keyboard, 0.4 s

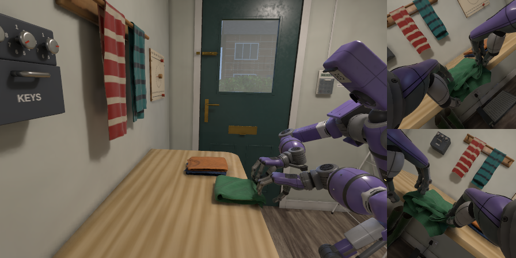R 291 410 845, -58 81 -11, -80 -59 -11, 0, tips 14 40 125, 22 50 125, 4 50 126, -12 47 122. L 297 413 722, -44 87 21, 82 48 -29, 50, tips 15 -14 124, 21 -79 125, 4 -79 125, -13 -79 122. Base. Camera 449, 0 21 98, 100 -2 0

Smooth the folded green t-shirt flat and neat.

L> a6 f7 s1 i4 q4 j13 x6 thumb 0 -5 0 index 0 2 0 middle 0 2 0
